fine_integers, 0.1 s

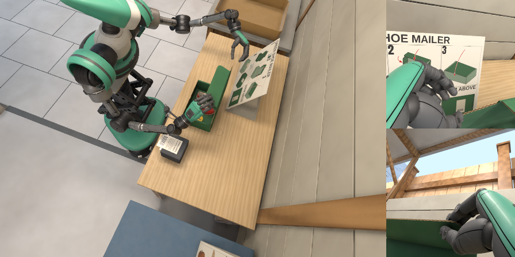R 583 -97 1062, 51 86 -7, 14 0 99, 0, tips 21 47 122, 20 59 127, 4 57 126, -14 53 123, -28 51 109. L 647 209 1054, -1 -76 -65, -100 1 1, 26, tips 15 -27 124, 21 -67 125, 4 -68 125, -13 -68 122, -28 -70 109. Base. Camera 635 -632 1840, -7 42 -91, 94 34 8
58340,-9681,106191,6841,19980,19237,0,2084,4693,12182,1991,5888,12712,395,5671,12563,-1407,5323,12341,-2774,5116,10933,64661,20872,105400,17019,-17035,7781,2572,1480,-2653,12396,2108,-6688,12514,360,-6764,12498,-1289,-6761,12163,-2783,-6976,10904,0,0,0

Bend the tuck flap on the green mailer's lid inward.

58725,-9484,104477,5099,19140,19137,2,1703,5882,11601,1990,4270,12128,438,4882,12223,-1184,4422,11911,-2718,5053,10909,64822,20847,105317,17020,-17026,7766,2605,1536,-2587,12378,2107,-6721,12492,362,-6780,12505,-1291,-6755,12166,-2776,-6961,10903,-1,4,3
